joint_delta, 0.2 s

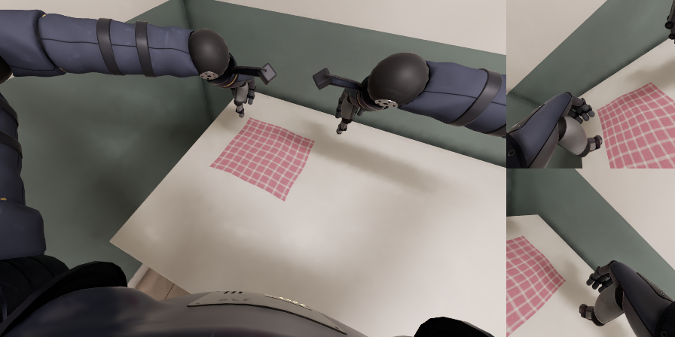R joints 94 46 -90 120 -126 84 -99, 537 -158 194, 6 -1 -100, 99 -11 6, 38, tips 15 21 124, 21 73 125, 4 74 125, -13 72 122, -28 76 109. L joints 107 38 -107 111 62 -62 71, 564 95 193, 6 -1 -100, -98 21 -6, 37, tips 15 -21 124, 21 -73 126, 4 -73 125, -13 -74 122, -28 -76 110. Torso joints 656. Base. Head 8 56. Camera 120 9 555, 55 8 -83, 14 -99 0

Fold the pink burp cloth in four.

R485455491491487537565512t500494500i500505500m500505500r500508500l500505500 L479510492481498531458512t500506500i500495500m500495500r500494500l500494500 B500500500
